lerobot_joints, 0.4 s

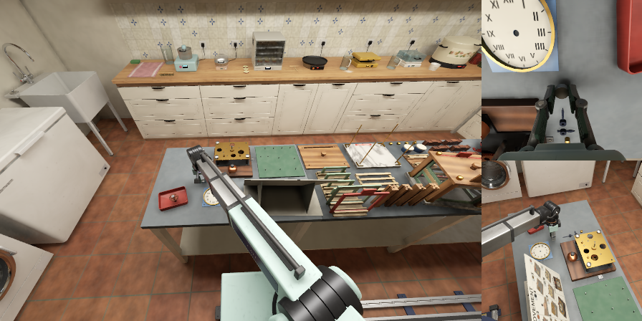R joints -30 79 137 137 0 -79 29, 673 364 35, 0 0 -100, -2 100 0, 24. Torso joints 711. Base. Head -2 48. Camera 34 167 900, 67 -3 -74, -4 -100 0
{"j1.pos": -30.4, "j2.pos": 79.1, "j3.pos": 137.5, "j4.pos": 137.5, "j5.pos": -0.2, "j6.pos": -79.3, "j7.pos": 29.2, "grip.pos": 25, "t1.pos": 711.0, "forward.pos": 0.0, "left.pos": 0.0, "turn_left.pos": 0.0, "pan.pos": -2.5, "tilt.pos": 47.6}

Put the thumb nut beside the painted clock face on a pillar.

{"j1.pos": -29.0, "j2.pos": 87.4, "j3.pos": 132.9, "j4.pos": 132.9, "j5.pos": -0.2, "j6.pos": -87.4, "j7.pos": -7.5, "grip.pos": 0, "t1.pos": 711.0, "forward.pos": 0.0, "left.pos": 0.0, "turn_left.pos": 0.0, "pan.pos": -2.5, "tilt.pos": 47.6}
